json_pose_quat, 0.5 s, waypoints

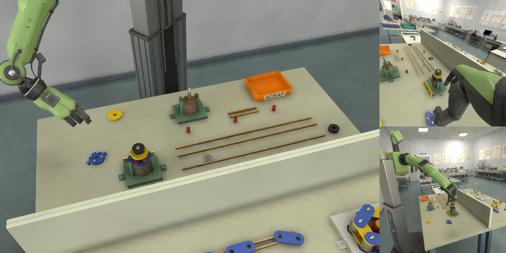R 127 -633 1014, -1 37 -93, 100 2 0, 39, tips 16 10 115, 15 83 116, 6 44 74, -10 40 66. Base. Camera 853 -1022 1749, -43 55 -72, 79 61 -1
{"arm": {"position": [0.127, -0.633, 1.014], "rotation": [0.137, -0.686, -0.703, -0.132], "gripper": 0.039, "thumb": [0.016, 0.010, 0.115], "index": [0.015, 0.083, 0.116], "middle": [0.006, 0.044, 0.074], "ring": [-0.010, 0.040, 0.066]}, "base": [0.000, 0.000, 0.000]}

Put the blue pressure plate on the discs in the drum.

{"arm": {"position": [0.127, -0.634, 0.888], "rotation": [0.138, -0.684, -0.703, -0.134], "gripper": 0.038, "thumb": [0.015, 0.010, 0.115]}}
